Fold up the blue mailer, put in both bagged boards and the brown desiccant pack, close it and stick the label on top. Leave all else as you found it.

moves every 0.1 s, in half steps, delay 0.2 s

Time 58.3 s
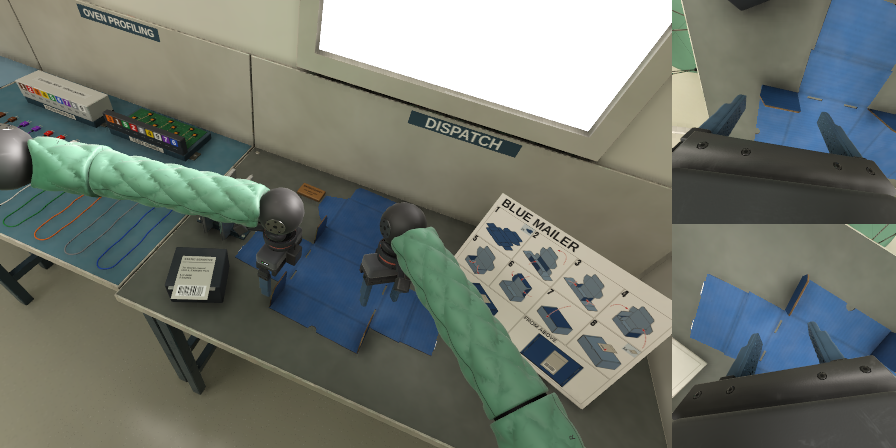C549 R544680358500599485411493455083e583618245 L492682366500600500544500590100e366618375

R450522572517430504500
R455540567515434505505e461504557
R469552546511452504500e468510540
R486552519506474501500 L500498498
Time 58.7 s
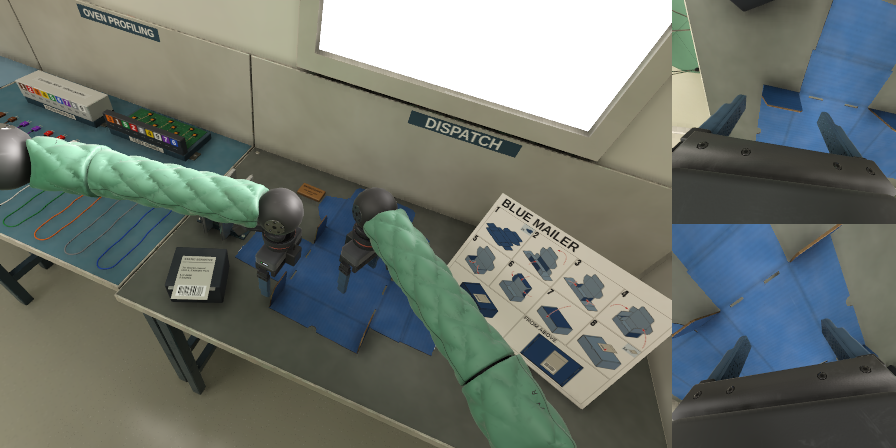C549 R534685373501600497445498417105e577618256 L491682366500600500544500590100e366618375

R497534503504488501500
hold
hold
hold
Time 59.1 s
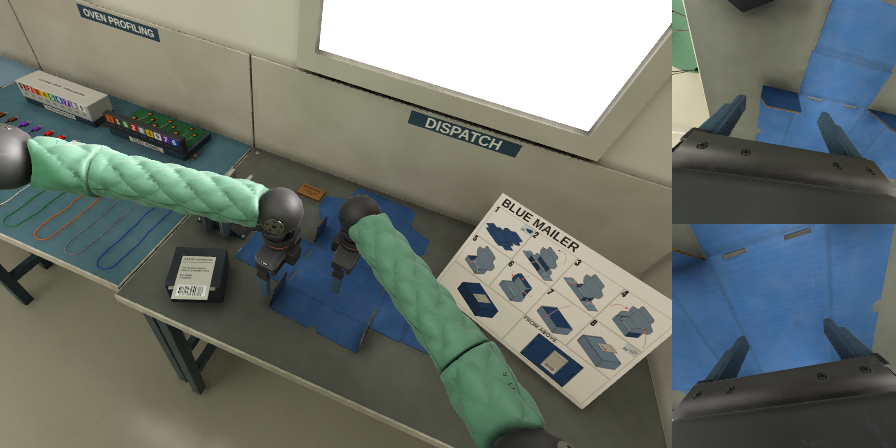C549 R532692376500600500456500410105e575620258 L491682366500600500544500590100e365618375

hold
hold
R502498498 L502498498
R503498495 L503498495
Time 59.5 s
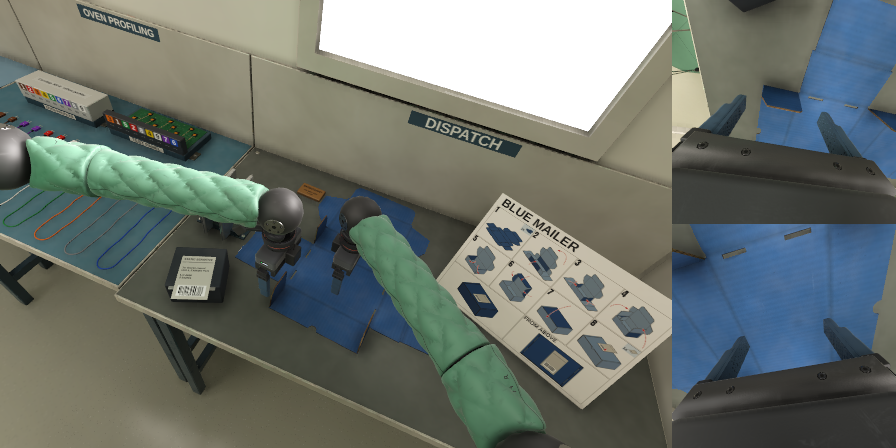C549 R532692376500600500456500410105e575620258 L491682366500600500544500590100e365618375

L503498495
hold
hold
hold
